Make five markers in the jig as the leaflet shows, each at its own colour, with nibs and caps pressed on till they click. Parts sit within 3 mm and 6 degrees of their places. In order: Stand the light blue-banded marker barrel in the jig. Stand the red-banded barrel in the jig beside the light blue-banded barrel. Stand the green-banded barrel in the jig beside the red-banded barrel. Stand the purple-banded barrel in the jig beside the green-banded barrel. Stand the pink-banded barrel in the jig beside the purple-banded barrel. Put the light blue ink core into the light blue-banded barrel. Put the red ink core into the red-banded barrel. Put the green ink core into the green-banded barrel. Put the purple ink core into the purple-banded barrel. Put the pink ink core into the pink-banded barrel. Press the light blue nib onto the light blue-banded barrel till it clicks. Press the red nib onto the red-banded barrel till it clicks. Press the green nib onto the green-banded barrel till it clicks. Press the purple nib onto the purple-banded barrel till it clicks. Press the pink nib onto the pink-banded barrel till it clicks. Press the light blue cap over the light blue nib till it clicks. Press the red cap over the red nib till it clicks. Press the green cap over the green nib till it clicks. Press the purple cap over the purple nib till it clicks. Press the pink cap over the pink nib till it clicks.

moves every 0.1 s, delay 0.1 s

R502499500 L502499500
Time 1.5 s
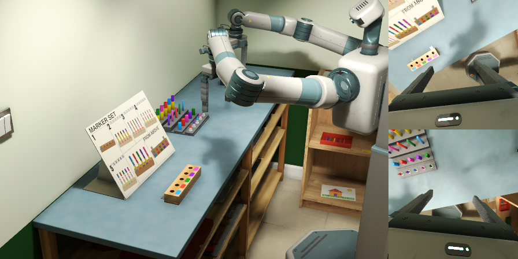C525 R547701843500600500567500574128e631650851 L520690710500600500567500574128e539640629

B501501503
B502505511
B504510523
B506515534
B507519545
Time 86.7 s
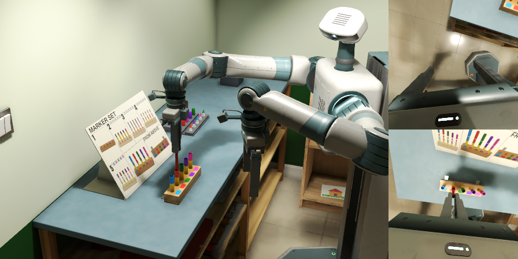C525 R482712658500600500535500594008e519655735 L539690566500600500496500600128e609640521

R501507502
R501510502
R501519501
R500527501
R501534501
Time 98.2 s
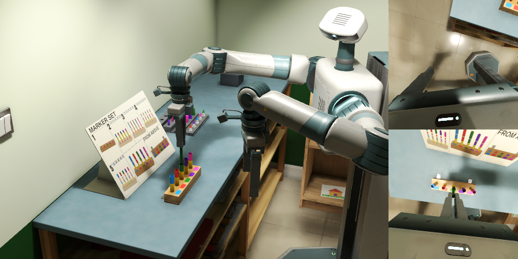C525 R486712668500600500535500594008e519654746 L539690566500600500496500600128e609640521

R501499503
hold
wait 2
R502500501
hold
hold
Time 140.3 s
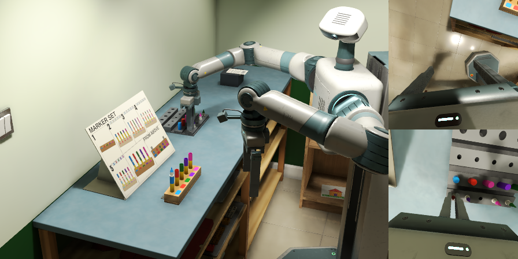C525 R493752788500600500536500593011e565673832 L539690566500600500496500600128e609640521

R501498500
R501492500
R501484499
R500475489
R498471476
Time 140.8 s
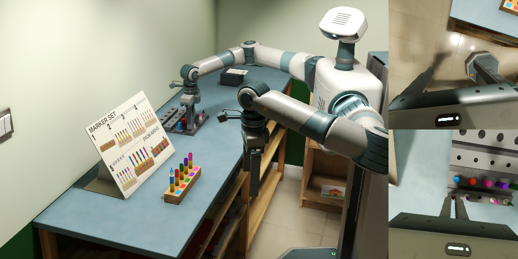C525 R493748787500600500536500593011e565672832 L539690566500600500496500600128e609640521

R497472459
R495476447e470491478
R495480438e464490472
R495482435e462491468
R495485434
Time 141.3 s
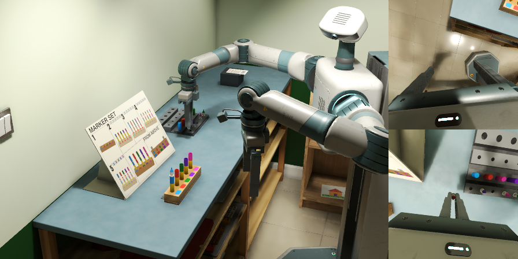C525 R491739767500600500536500593011e556668825 L539690566500600500496500600128e609639521

R495486433
R494487433
R495488434
R495488434
R495487434
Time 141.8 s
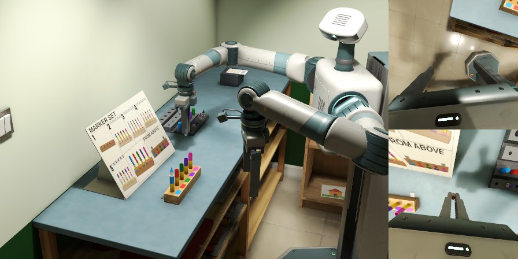C525 R489733738500600500536500593011e540666809 L539690566500600500496500600128e609640521

R495487434
R495487434
R495488434e473493445
R494488434e476490443
R494487434e478491440
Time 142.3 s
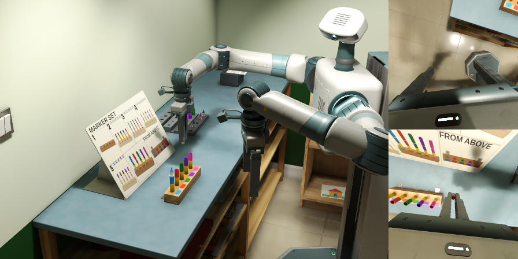C525 R486728709501600500536499593011e527664787 L539690566500600500496500600128e609640521

R495488434e481492438
R495487434e484493437
R495489434
R495490434
R495493436
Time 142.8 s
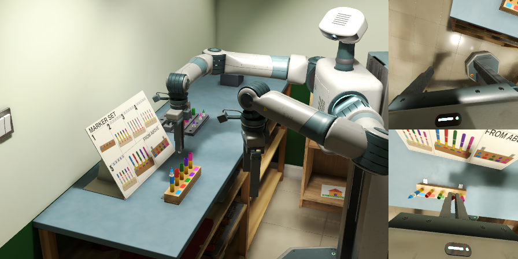C525 R484723680501600500536499593011e519660760 L539690566500600500496500600128e609640521

R496499443
R496504452
R498510469
R499511484
R500508495
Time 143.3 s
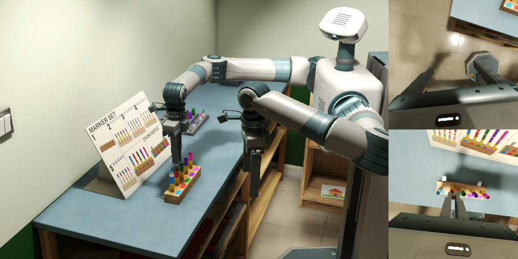C525 R482724658501600500536499593011e518660736 L539690566500600500496500600128e609640521

hold
hold
hold
hold
hold
R501500502
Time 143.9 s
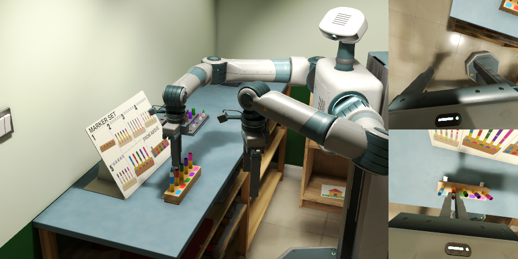C525 R482726657500600500536500593011e518661735 L539690566500600500496500600128e609640521

hold
R502499502
hold
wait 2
R501502501
R501504501
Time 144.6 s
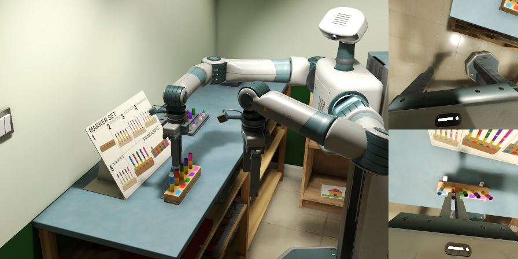C525 R482726658500600500536500593011e518661735 L539690566500600500496500600128e609640521

R501506501
R501506501
R501507501
R501508501
R501509501
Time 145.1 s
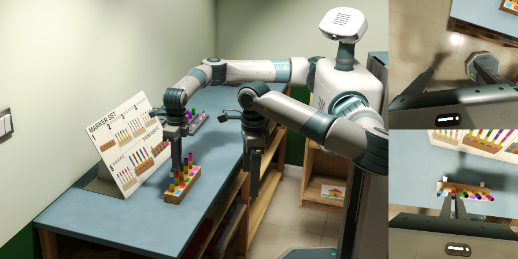C525 R482729658500600500536500593011e518663735 L539690566500600500496500600128e609640521

R501510501
R501510502
R501511502
hold
hold
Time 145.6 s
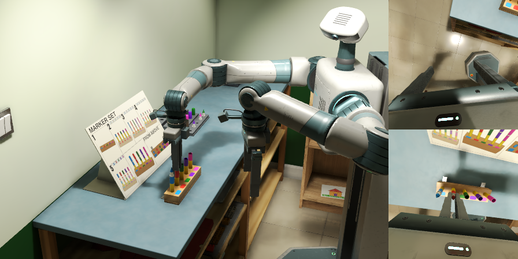C525 R482730658500600500536500593011e518664735 L539690566500600500496500600128e609639521

R501506501
R501501501
R501496501
R501493501
R501492501
hold
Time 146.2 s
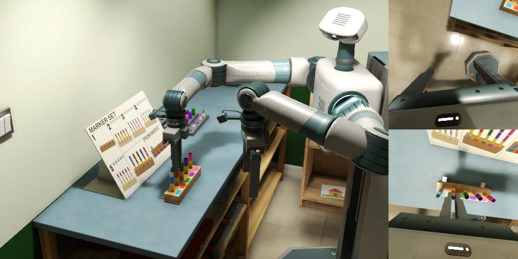C525 R482730658500600500536500593011e518663735 L539690566500600500496500600128e609640522

hold
hold
hold
R501503501
R501506501
hold
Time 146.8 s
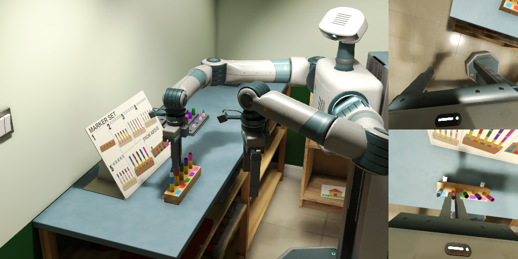C525 R482729658500600500536500593011e518663735 L539690566500600500496500600128e609640521

R501502501500500500514
R501500501
hold
hold
R501498501
R501491501
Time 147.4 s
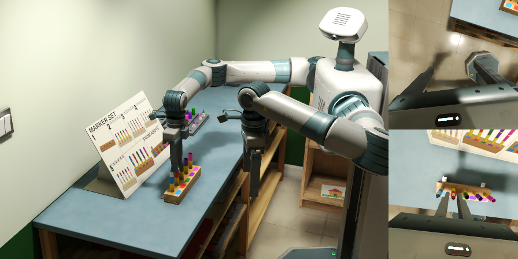C525 R482730658500600500536500593025e518664735 L539690566500600500496500600128e609640521

R501481502
R502465507
R504454514
R506452529
R509460544
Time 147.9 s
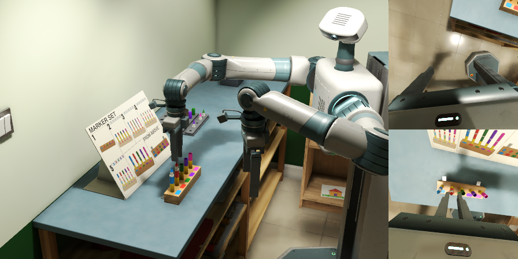C525 R482719660500600500536500593025e518658737 L539690566500600500496500600128e609640521

R510474558
R511487566500500500500
R512498569
R513505569
R513509569
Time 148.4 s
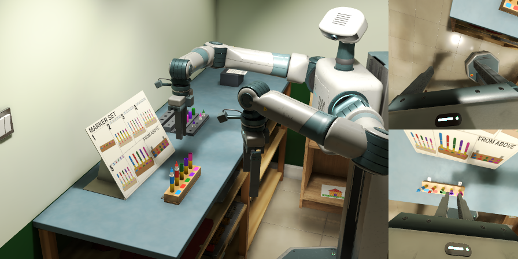C525 R487711689499600500536501593025e521654767 L539690566500600500496500600128e609640521

R513511568
R513512569
R513512569
R513512569e528509557
R513511568e531507555
